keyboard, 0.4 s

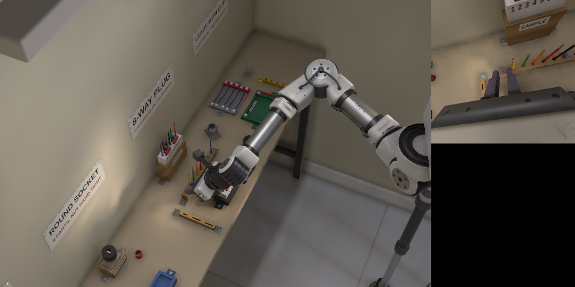R -120 1474 991, -57 77 29, 45 0 89, 16. Camera 1534, -3 79 62, 100 3 0

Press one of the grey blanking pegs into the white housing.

> a15 f13 w8
